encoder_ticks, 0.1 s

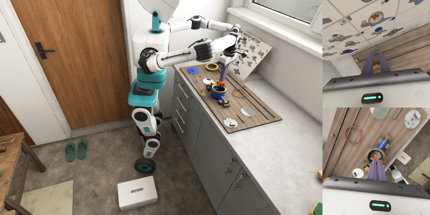R joints 118 21 -112 84 -63 83 99, 497 -100 1067, 0 -1 -100, -68 -73 0, 4. L joints 96 29 -100 51 -82 88 -151, 616 283 986, 0 0 -100, 13 -99 0, 20. Torso joints 401. Base. Camera 179 -1122 1719, -5 74 -67, 100 8 2
3389,2290,770,3006,1330,2987,3171,4,3141,2377,914,2629,1118,3050,332,20,401,0,0,2048

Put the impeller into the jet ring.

3384,2286,771,3007,1328,2980,3176,0,3141,2378,914,2630,1119,3050,332,20,401,0,0,2048
